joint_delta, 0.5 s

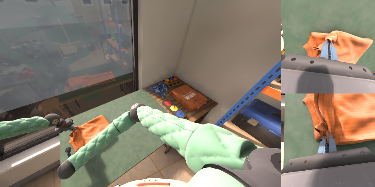R joints 57 -14 -118 89 -160 86 91, 458 384 37, 61 10 -79, 45 -86 23, 7. L joints 79 67 -121 100 -97 37 62, 657 472 70, 12 -22 -97, 45 -86 25, 4. Torso joints 916. Base. Head -12 43. Camera 144 -6 880, 71 -15 -69, -20 -98 1

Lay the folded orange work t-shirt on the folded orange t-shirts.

R495487484477502499500498 L491495500491505496489498 T499 B500500500 E500500
